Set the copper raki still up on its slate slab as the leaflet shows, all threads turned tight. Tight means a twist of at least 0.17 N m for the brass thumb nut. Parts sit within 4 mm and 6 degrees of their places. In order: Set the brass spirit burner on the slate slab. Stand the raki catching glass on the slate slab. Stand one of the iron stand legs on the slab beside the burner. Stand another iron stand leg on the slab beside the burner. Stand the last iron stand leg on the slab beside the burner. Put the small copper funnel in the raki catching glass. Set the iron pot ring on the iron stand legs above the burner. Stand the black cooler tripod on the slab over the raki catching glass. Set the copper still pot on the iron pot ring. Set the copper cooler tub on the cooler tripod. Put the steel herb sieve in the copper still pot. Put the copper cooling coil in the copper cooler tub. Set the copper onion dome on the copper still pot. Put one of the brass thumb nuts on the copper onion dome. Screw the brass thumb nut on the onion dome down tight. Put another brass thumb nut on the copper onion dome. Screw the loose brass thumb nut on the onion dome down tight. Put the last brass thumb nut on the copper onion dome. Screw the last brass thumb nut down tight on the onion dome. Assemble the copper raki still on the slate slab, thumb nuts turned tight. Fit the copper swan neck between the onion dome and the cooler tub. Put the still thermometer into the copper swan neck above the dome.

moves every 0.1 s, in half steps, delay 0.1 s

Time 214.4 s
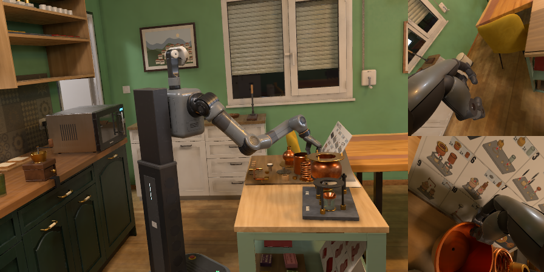C510 R636640760482598503596518481000t516540623i524553624m506553625r487548621e545602715 L489596906500600499418499442017t517477608i526431609m506456575r487460567e411603856

R500498500
hold
hold
hold
hold
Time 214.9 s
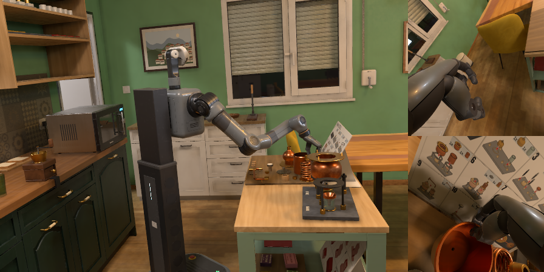C510 R636640760482598503596518481000t516540623i524553624m506553625r487548621e545602715 L489596906500600499418499442017t517477608i526431609m506456575r487460567e411603856

R500498500
hold
hold
R500482500
R500468500
